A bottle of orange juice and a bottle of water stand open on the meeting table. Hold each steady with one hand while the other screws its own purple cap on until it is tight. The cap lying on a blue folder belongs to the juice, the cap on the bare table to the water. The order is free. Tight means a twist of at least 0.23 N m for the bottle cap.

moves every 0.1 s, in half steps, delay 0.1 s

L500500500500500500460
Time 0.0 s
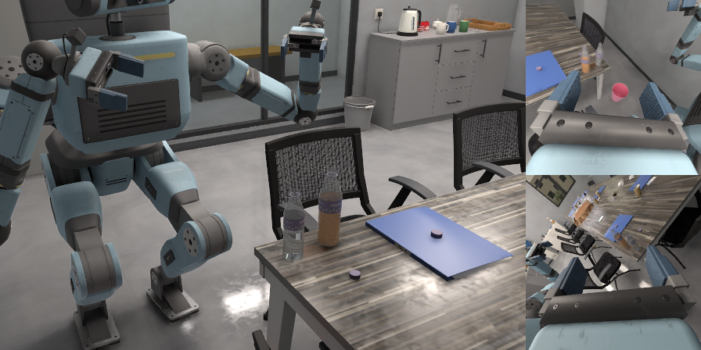C524 R437564505596526496484543411094e349642501 L526568608479530407402496521094e536638707

L501502493500500500460
L503506483500498500460
L503512462502496499462
L506520441504496498500
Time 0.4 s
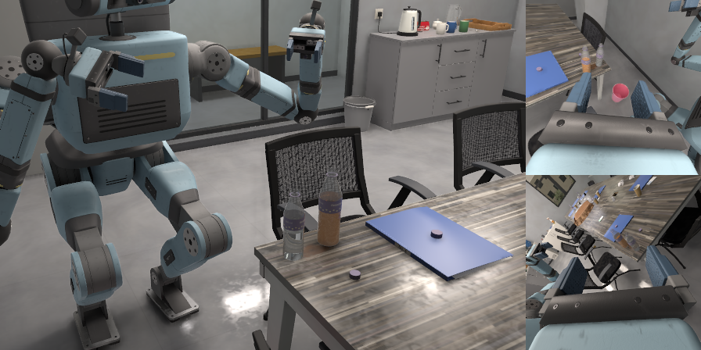C524 R437564505596526495484543411094e349642501 L526570604480530407402496520048e537635708

L510526421506492499500
L512532404510488497500
L512532409509488496500
L510526426507490496500
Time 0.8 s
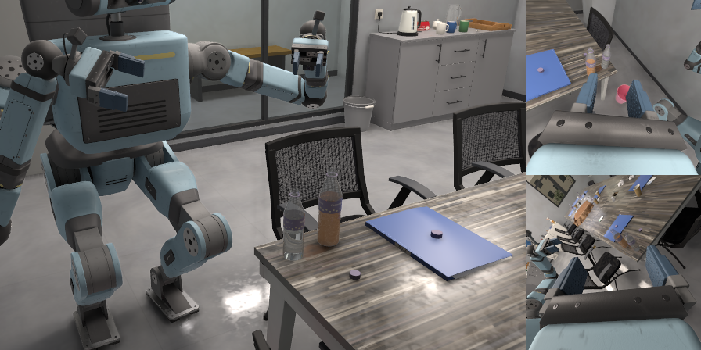C524 R437565504596526495484543411094e349642501 L528576585487536408401497513048e546616709

L509522442506490499500
L509518455506492499500e522432487
L511518456506492499500e521516444
L512524445506490499500e522564410
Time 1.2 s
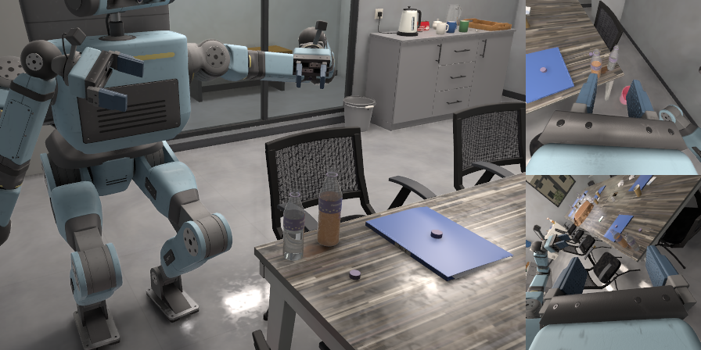C524 R437564504596526495484543411094e349642501 L530580575493541409400498507048e550601708

L512532427508488498500
L512538409513484498500
L515546396515482499500
L518552394515482499500
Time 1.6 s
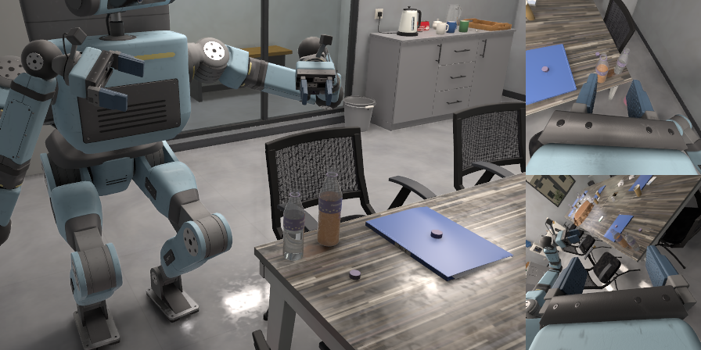C524 R437565504596526495484543411094e349642501 L533589554504549413400498495048e555619677

L519552399513484498500
L516548411511486499500
L514542426507488501500
L512534440504492500500
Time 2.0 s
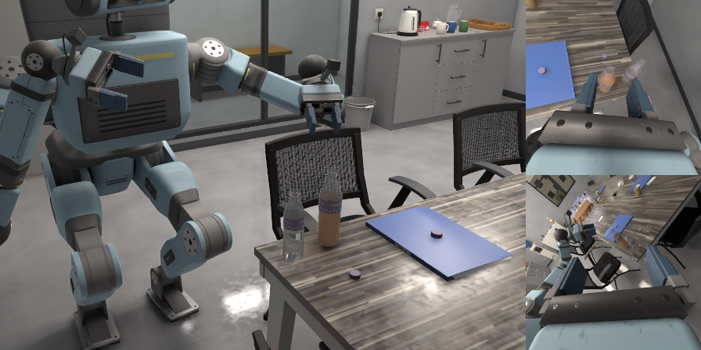C524 R437565504596526495484543411094e349642501 L536598536512556418401500486048e554624659

L511526454
L508518471502498499500
L505512484
L503506492500498500500
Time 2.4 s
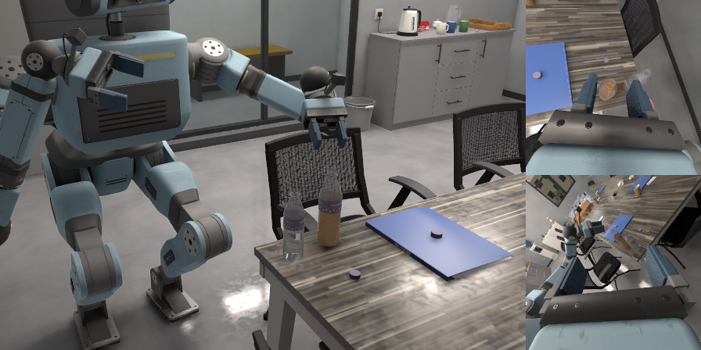C524 R437564504596526495484543411094e349642501 L538604527514557419401500483048e551627649

L502504495
hold
hold
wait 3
L501506497500500500496
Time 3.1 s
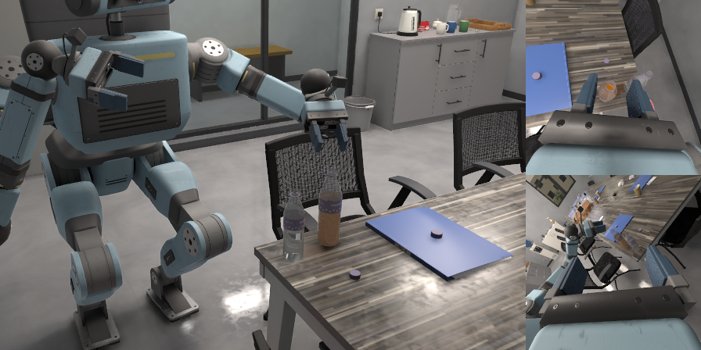C524 R437564504596526496484543411094e349642501 L538604526515557419402500482048e551627648

L502514490
L503526483
L504536478500500500496
L505542475
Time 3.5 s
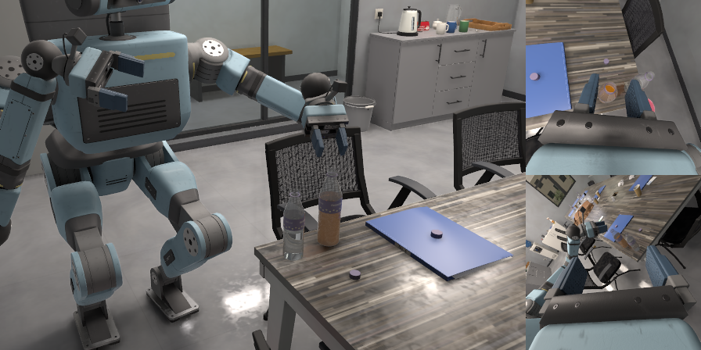C524 R437564504596526496484543411094e349642501 L539608523515557419402500482040e550630647

L504542478500500500496
L502534486
L501522493500500500496
hold
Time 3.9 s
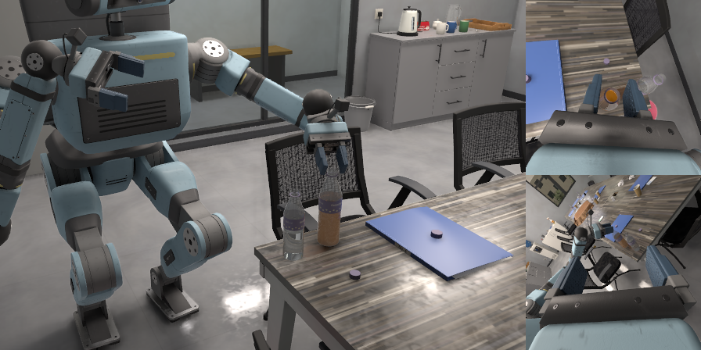C524 R437565504596526496484543411094e349642501 L540617519515557419402500482032e548633646

L500502500500500500496
L500500500
L500500500500500500496
hold
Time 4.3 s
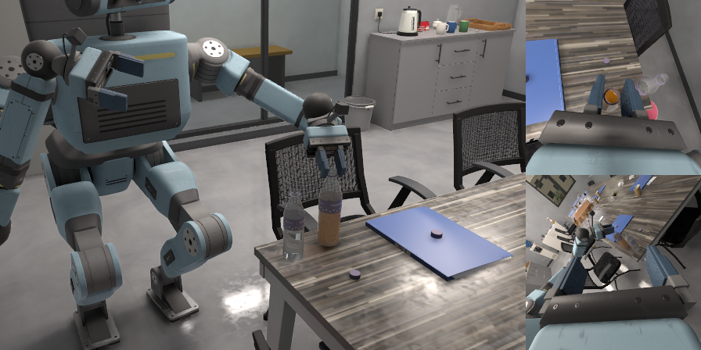C524 R437564504596526496484543411094e349642501 L540617519515557419402500482028e548633646

L500498500500500500496
hold
L500498500500500500496
L500494500
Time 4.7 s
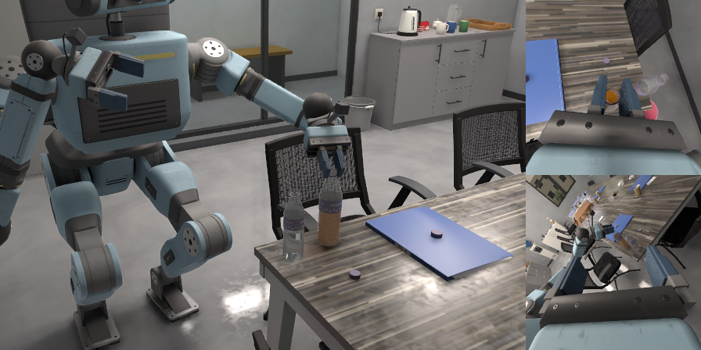C524 R437565504596526496484543411094e349642501 L540617519515557419402500482021e548633646

L500486500
L504472503
L510462506
L529466517
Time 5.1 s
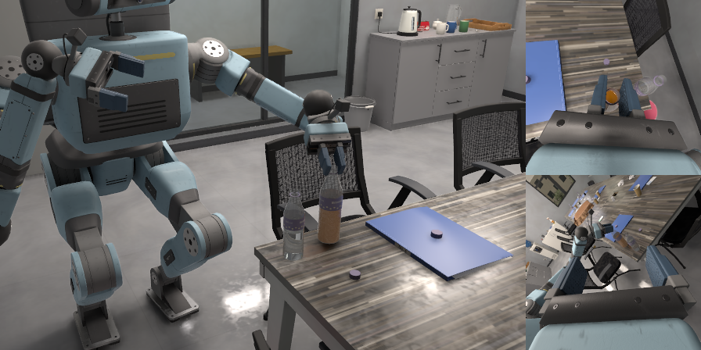C524 R437565504596526496484543411094e349642501 L540615519515558420402500482021e548632645

L547476526
L558488531
L558500531
L546518524
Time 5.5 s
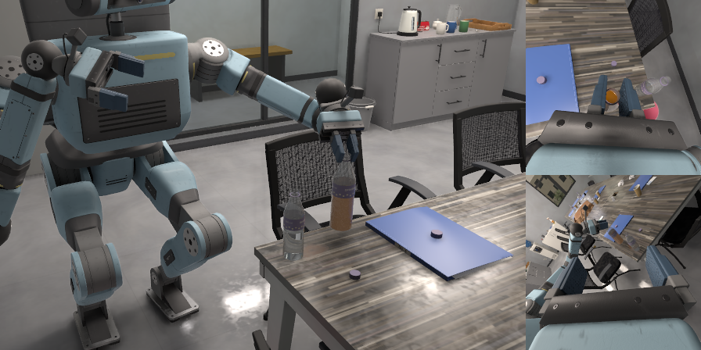C524 R437565504596526496484543411094e349642501 L549609524514558420402500482021e551628650

L529530517
L513530507
L506522504
L501514502
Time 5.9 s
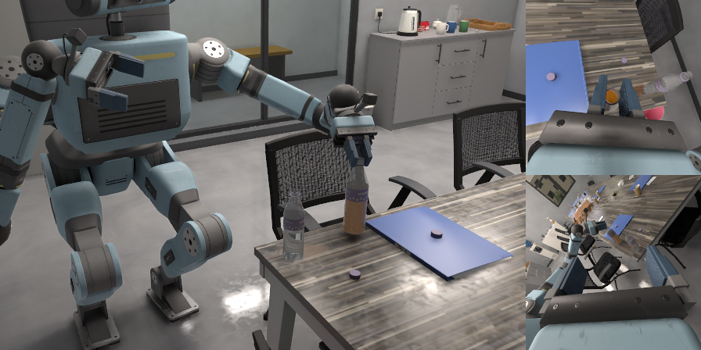C524 R437565504596526496484543411094e349642501 L556615528515557419402500482021e551629657

L500508500
hold
hold
hold
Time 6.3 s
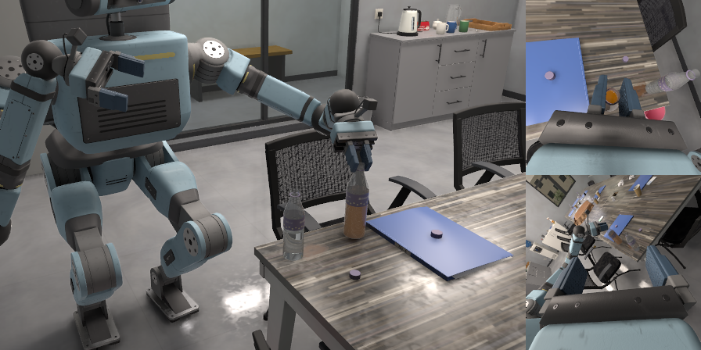C524 R437565504596526496484543411094e349642501 L557617528515557419402500482021e551629657

R505506502500500500484 L498500501500500500527
R512514501 L498498501
R523528502497500499500 L499488503
R534540505495500498500 L499476503504500500500
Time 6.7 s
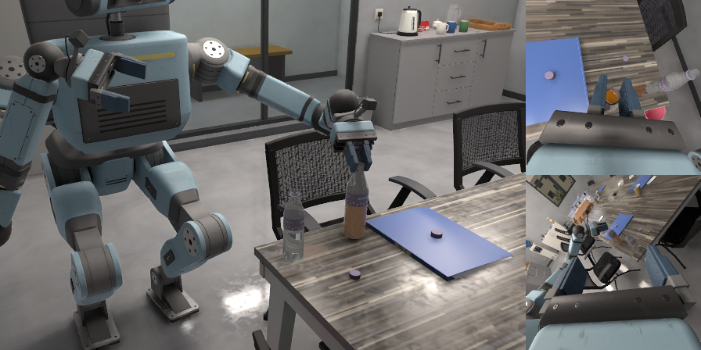C524 R438566505596526496484543411092e349643502 L556617528515557420402500482021e551629657

R546552506491498500500 L495472482516502496500
R555562506488498499500 L492476457528504493500
R558570504487500497500 L487510430546506490500
R559570506487500497500 L487544412562510489500
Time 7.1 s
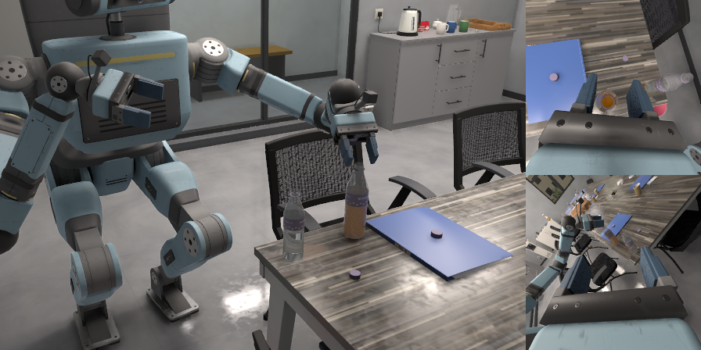C524 R450579506597525494485537408078e350652509 L555612522516569429401507485048e552622641

R561570505486498498500 L488560410566516494500
R559570506483498497500 L485560418565518501497
R559568506481500498500 L485558427561518505500
R559570506481500498500 L486560433554516509500
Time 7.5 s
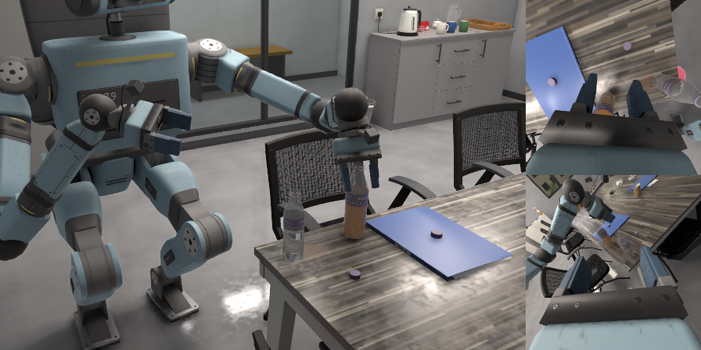C524 R462593507597523493487527405078e351657514 L553623505512592463401513500048e546614616

R559568506483498497500 L491560442541514511500
R559570506483498497500 L490558449530512512500
R561568505483500497500 L492554457520508508500
R560570503486500498500 L495548467511504504500
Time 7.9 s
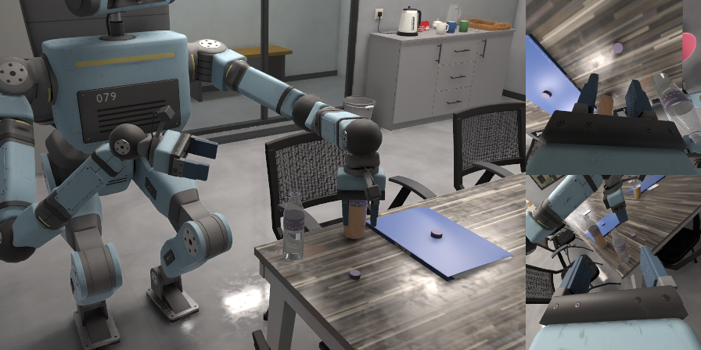C524 R475608508598520491488514402078e353663520 L550636492502600495401503514045e530604591

R558570504487500500500 L497538477
R557570503488500499500 L498528483500500500500
R559568502490500498500 L500516491
R556566501493500499500 L500508496
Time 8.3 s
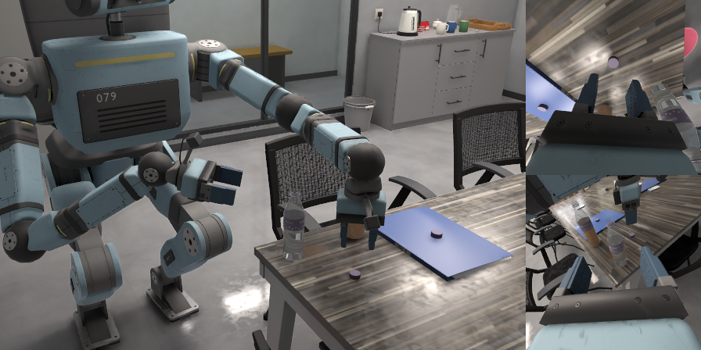C524 R488624509598518489488503401078e358666526 L549644486500600500401500516045e520601582

R547558501
R537546497
R526530498
R515518499
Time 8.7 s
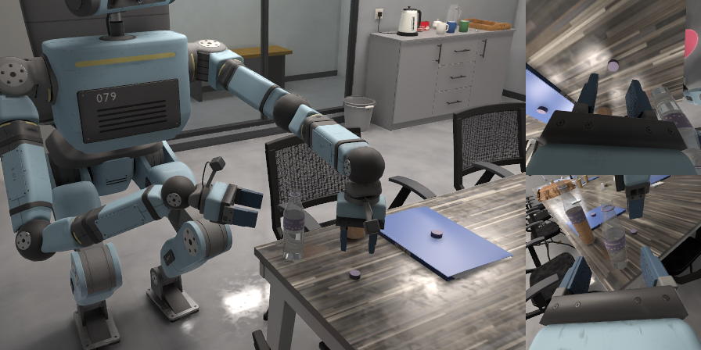C524 R500637509598517488488500401078e363667530 L549645485500600500401500516045e519601581

R506508499
R502502499
hold
hold
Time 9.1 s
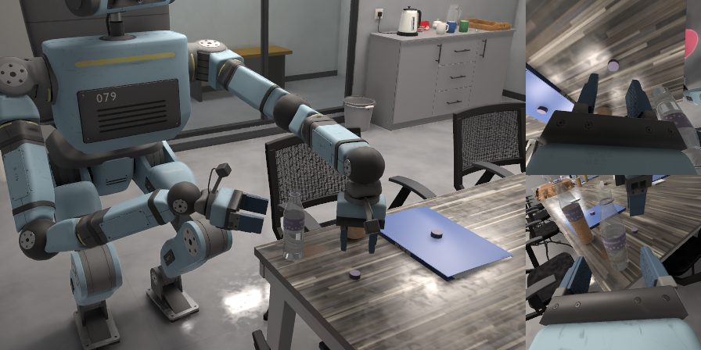C524 R501639509598517488488500401078e364667530 L549645486500600500401500516045e519601581

hold
R504504500 L500506500500490500496
R511512499 L500514500500478500500
R522522495 L500520500500458500500
R535530494 L501524502500438500496
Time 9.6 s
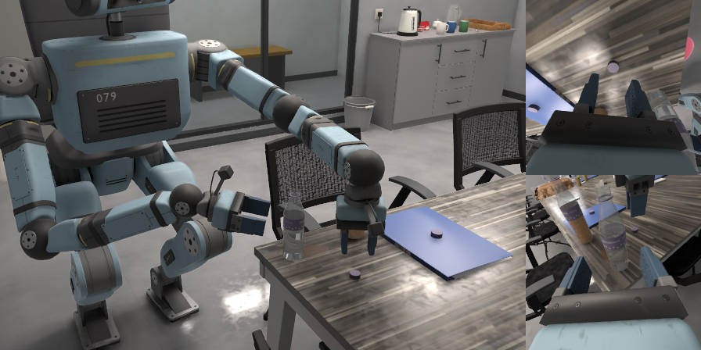C524 R503641508598517488488500401078e365667530 L549647486500600500400500504041e519602581

R546534493 L501524502500426500496
R550534493 L501524502500422500496
R550526493 L498524501500420500497
R546518493 L501526502500420500500
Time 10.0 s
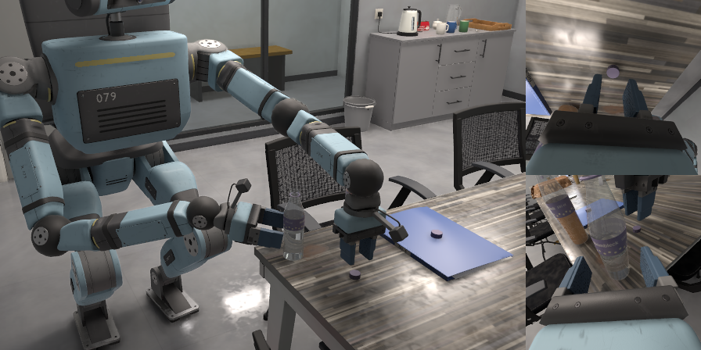C524 R513648507598517488488500401078e372665531 L549652486500600500414500450034e518604581

R534510496 L500528500500426500500
R519504497 L500530500500436500500
R509502500 L498526501500462500500
L500520500
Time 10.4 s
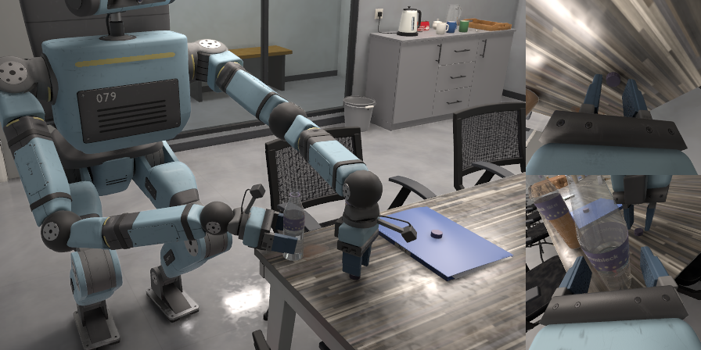C524 R520650506598517488488500401078e378662531 L549658486500600500450500414034e516607580

L500510500
hold
hold
hold
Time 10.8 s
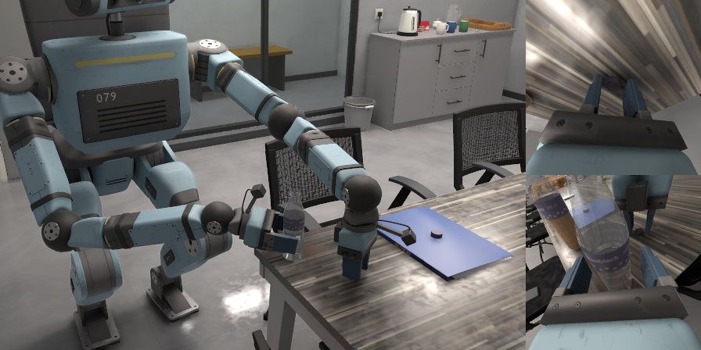C524 R520650506598517488488500401078e378662531 L549660486500600500451500413034e515608580

hold
R500500500500500500496 L500508500500500500496
L500516500
R502500499 L500514500500500500496
R502500499500500500496 L500504500500500500496
L500500500500500500496
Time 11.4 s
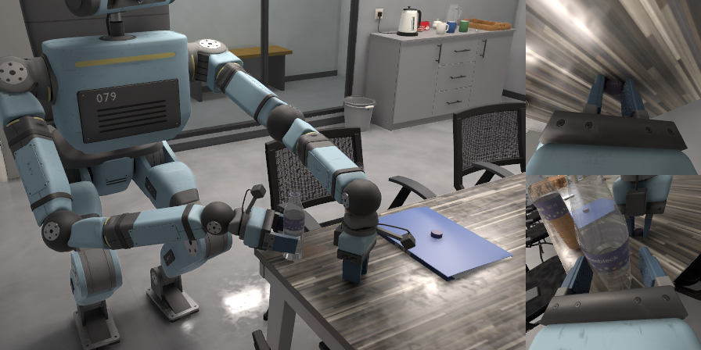C524 R520650506598517488488500401070e378661531 L549663486500600500451500413026e515608580

R500500500500500500496 L500500500500500500496
L500500500500500500496
R500500500500500500496 L500500500500500500496
hold
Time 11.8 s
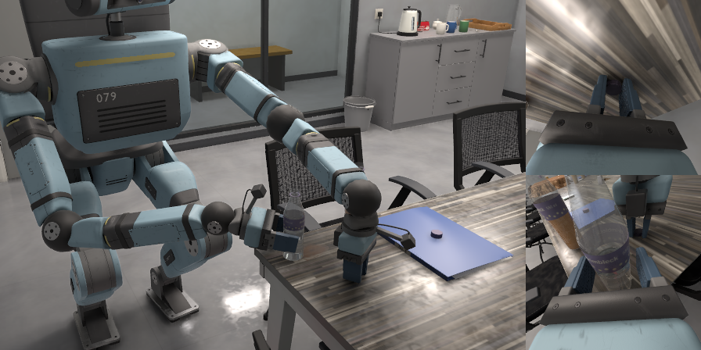C524 R520650506598517488488500401062e378661531 L549663486500600500451500413023e515608580

R500500500500500500496 L500498500500500500496
L500488500
R500500500500500500496 L500474500
L497450504e519498511
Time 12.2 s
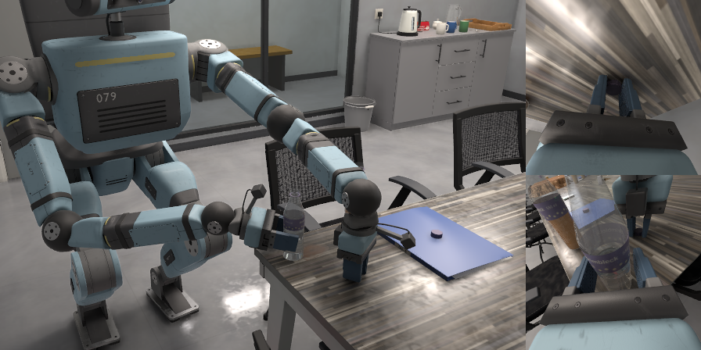C524 R520650506598517488488500401058e378661531 L549662486500600500451500413022e515608580

R500500500500500500496 L492428506
L479408513
R500500500500500500496 L467396519
L459392525
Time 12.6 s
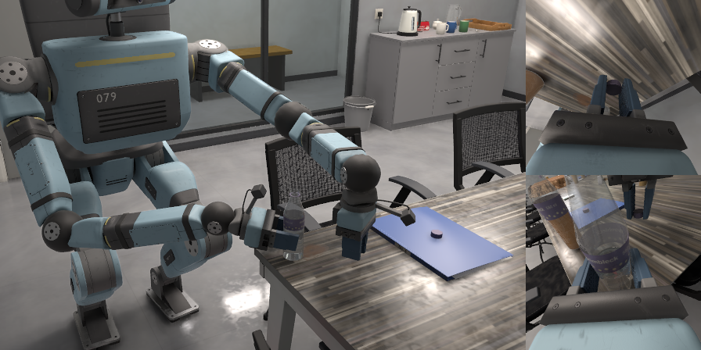C524 R520650506598517488488501401050e378662531 L547647487500600500451500413022e521607584

R500500500500500500496 L454392528
L446396534
L438406538e533470526
R500500500500500500496 L435428540e540454531
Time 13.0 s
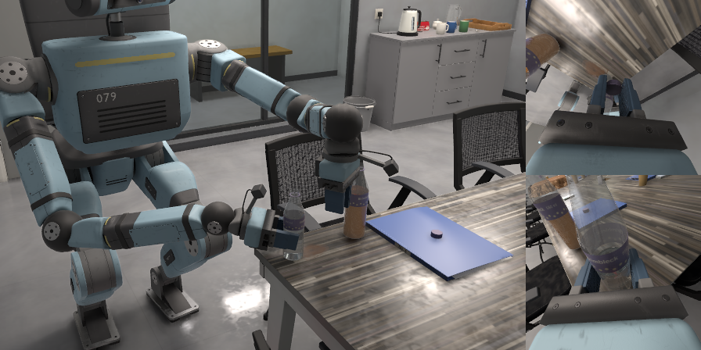C524 R520650506598517488488500401045e378662531 L537623494500600500451500413022e529604590

L433450540501502502500e539454534
L439474535e531464531
R500500500500500500506 L448490531e525464523
L462500522e518472518
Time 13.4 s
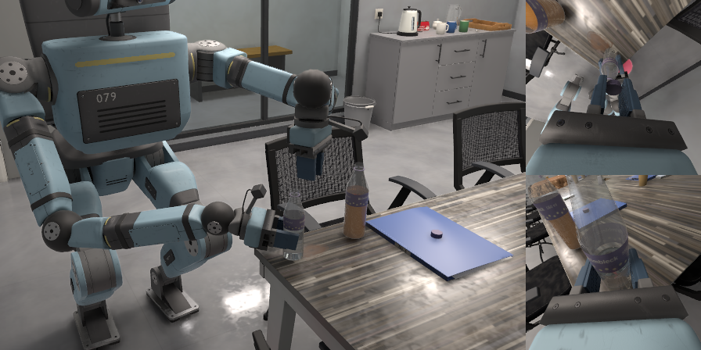C524 R520650506598517488488500401044e378661531 L523611502501600499450500413022e537595597

L474502515e512486514
L486504507e506490508
L495502503e504486503
L498502501
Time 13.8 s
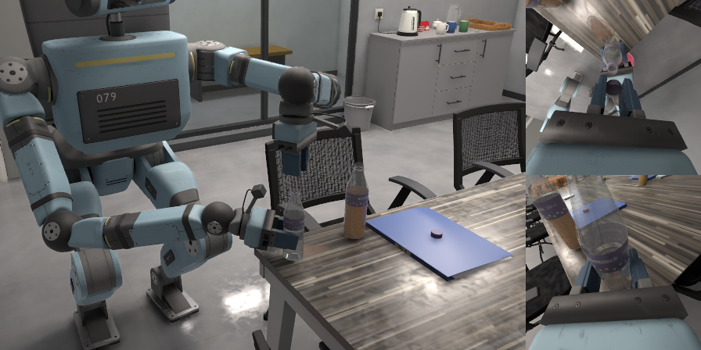C524 R520650506598517488488500401044e378661531 L517611506500600500450500413022e540591600

hold
hold
hold
hold
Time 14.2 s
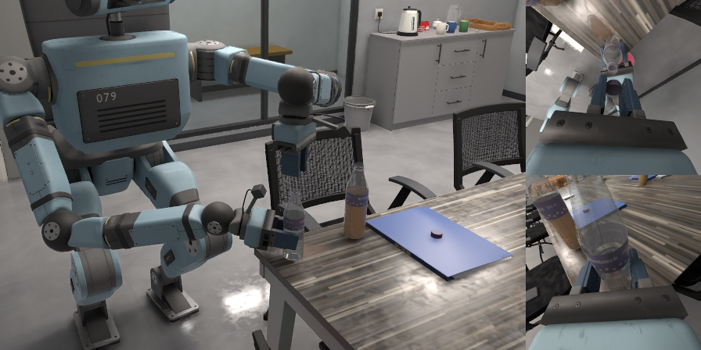C524 R520650506598517488488500401044e378661531 L516611506500600500450500413022e540590600

L500504500500488500490e503488501
Re498498496 L500508500500474500500e505482506
L501512502500454500500e504490503
L501516502500434500500
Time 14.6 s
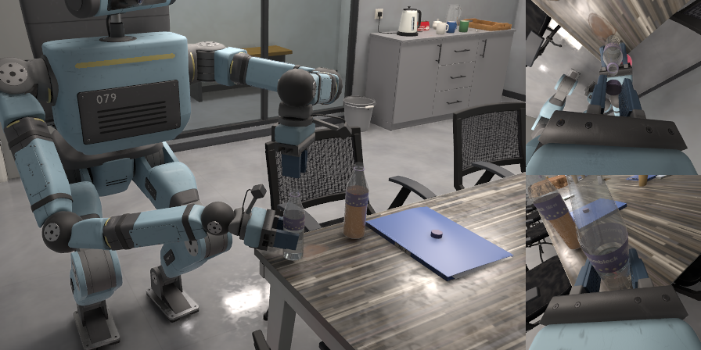C524 R520650506598517488488500401044e378662530 L516612506500600500459500409022e541588601

L501518502500422500500
L500518500500418500500
L500518500500420500500
L500518500500428500500
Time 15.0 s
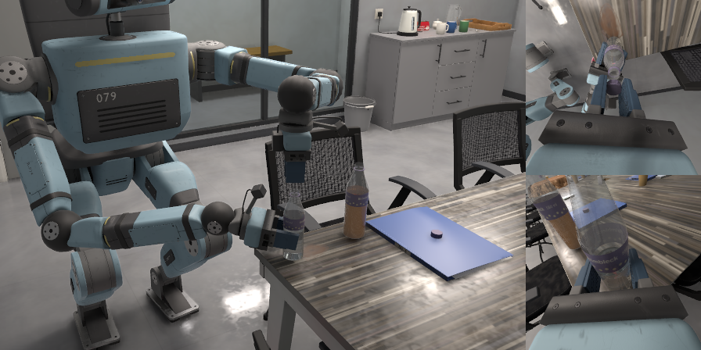C524 R520650506598517488488500401044e378661530 L517616506500600500514500401022e541589602

L502516499500452500500
L500514500500476500500
hold
L500502500500498500500
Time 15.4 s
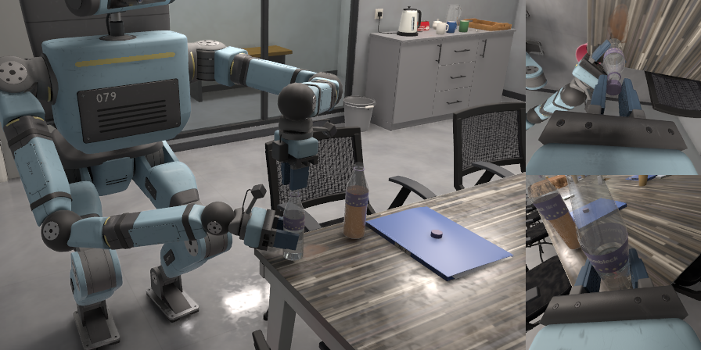C524 R520650506598517488488500401044e378661530 L517619506500600500550500413022e541592602

hold
hold
hold
L502502499
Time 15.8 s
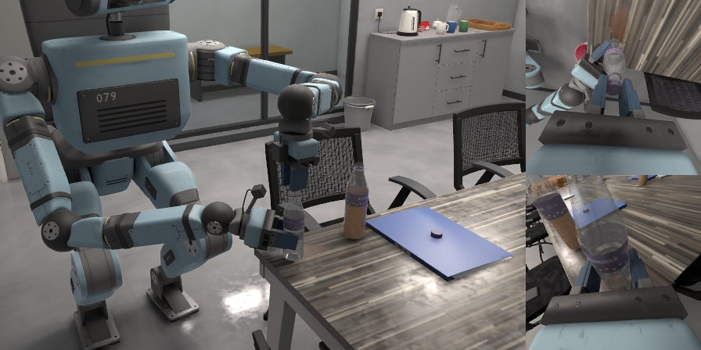C524 R520650506598517488488500401044e378661530 L517620506500600500551500414022e541592602

L504504498
L502506499
L500506500
L500506500
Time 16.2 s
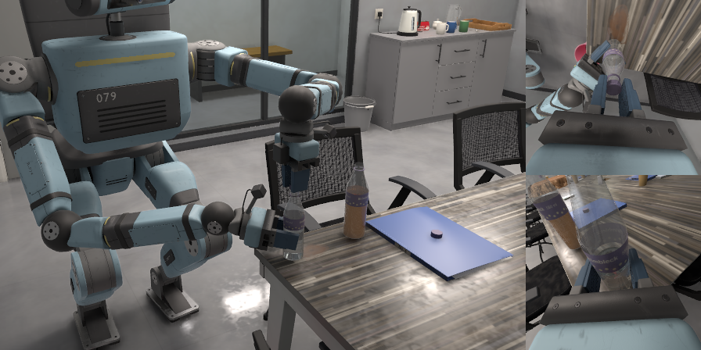C524 R520650506598517488488500401044e378661530 L517620506500600500551500414022e541592602

L500506500
hold
hold
hold
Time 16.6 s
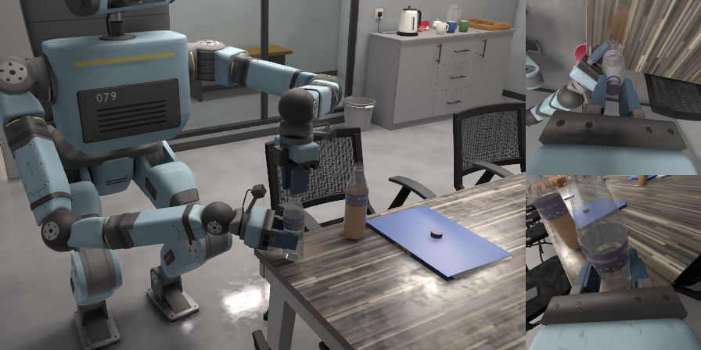C524 R520650506598517488488500401044e378661530 L517622506500600500550500414022e541593602

L501504502
L501508502
L500506500500506500500
L500502500500514500500
L500502500500528500500
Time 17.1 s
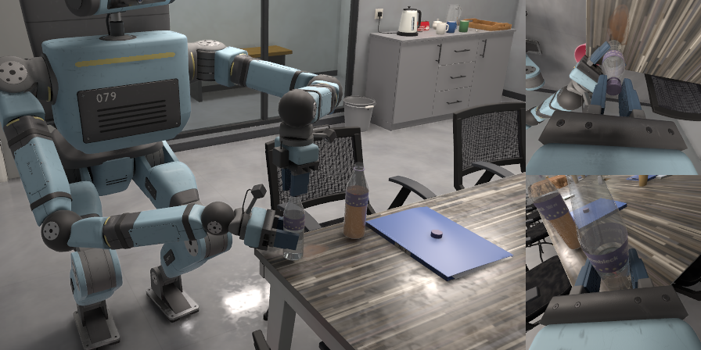C524 R520650506598517488488500401044e378661530 L517622506500600500549500413022e541593602

L500502500500546500500
L500502500500572500500
L500502500500592500500
L502502499500600500500
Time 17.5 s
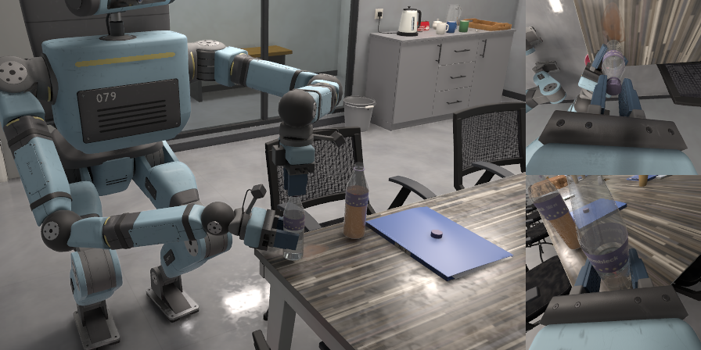C524 R520650506598517488488500401044e378661530 L517622506500600500515500401022e541593602

L502502499500602500500
L501502502500602500500
L501502502500602500500
L500502500500602500500
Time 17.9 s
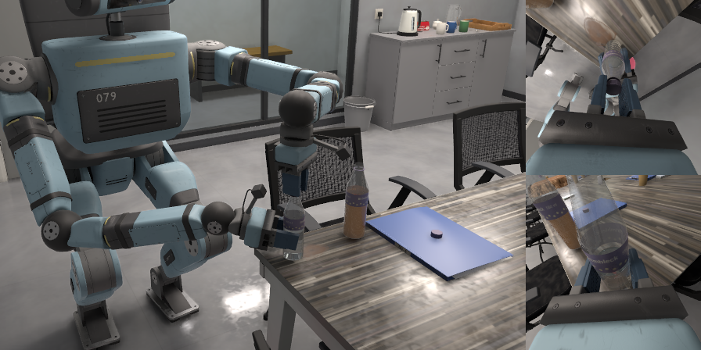C524 R520650506598517488488500401044e378661530 L517622506500600500442500419022e542591602

L502502499500602500500
L502502499500604500500
L502502499500604500500
L500502500500602500500
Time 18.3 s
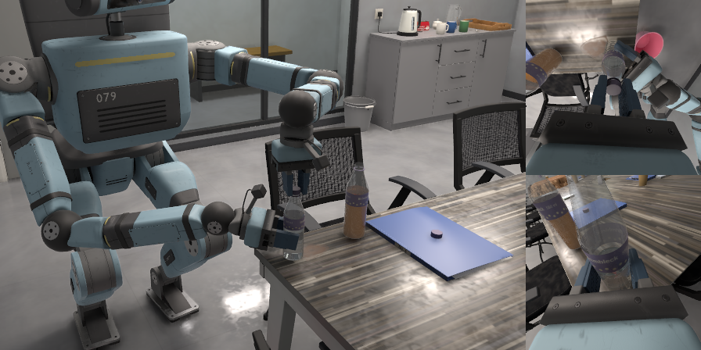C524 R520650506598517488488500401044e378661530 L517623506500600500401500484022e542590602

L500502500498602501500
L500502500498602501500
L502502499500602500500
L499502498500604500500
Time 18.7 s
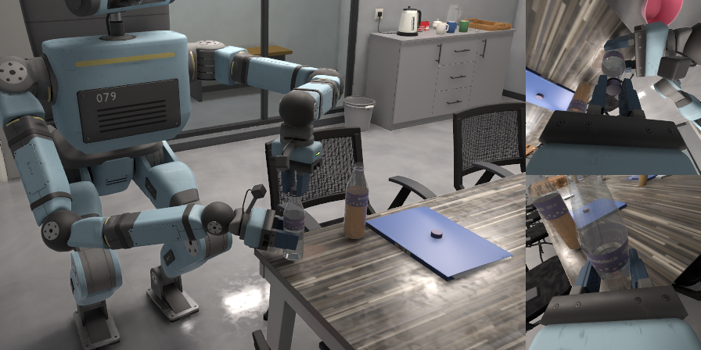C524 R520650506598517488488500401044e378661530 L517623506500600500419500558022e542589603

L499502498500604500500
L500502500500602500500
L500502500500602500500
L500502500500602500500
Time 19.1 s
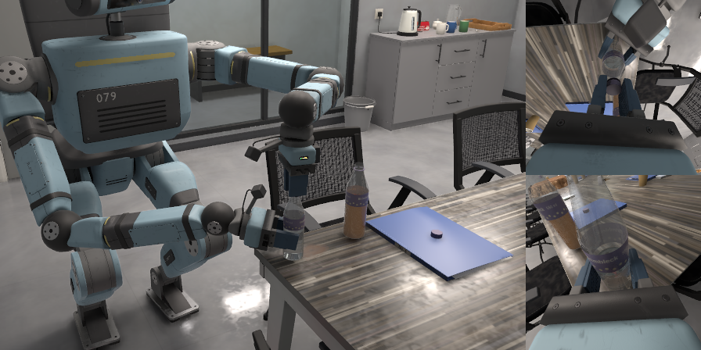C524 R520650506598517488488500401044e378661530 L517623506500600500484500599022e542588603

L499502498500602500500
L499502498500602500500
L500502500500600500500
L500502500500584500500
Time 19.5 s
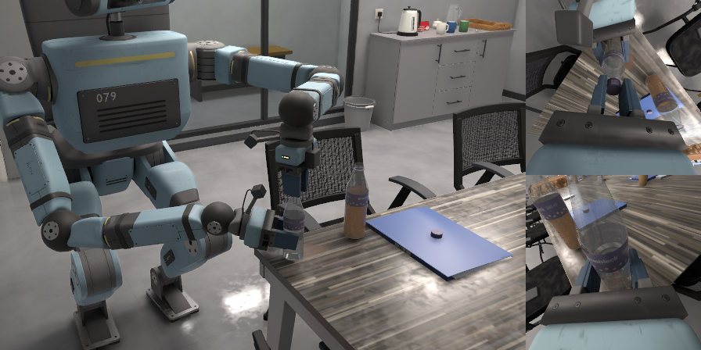C524 R520650506598517488488500401044e378661530 L517623506500600500558500582022e542587603

L500502500500562500500
L499502498500542500500
L500502500500528500500
L500502500500522500500
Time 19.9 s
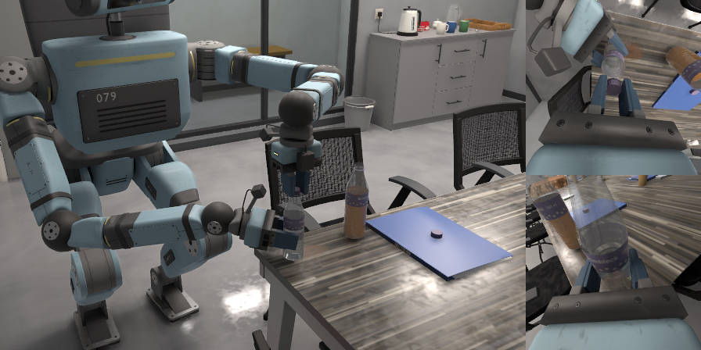C524 R520650506598517487487500401044e378661531 L517623506500600500590500545022e542587603

L500502500500518500500
L500502500500512500500
hold
hold
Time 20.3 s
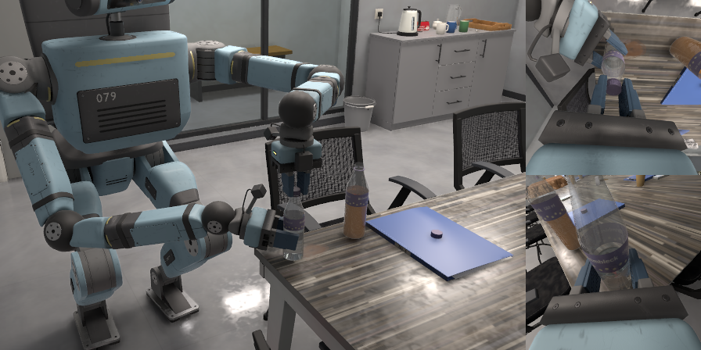C524 R520650506597517486486500401044e379662532 L517623506500600500594500535022e542587603

R499500503500496500539 L498502501500504500524
hold
L500502500
hold
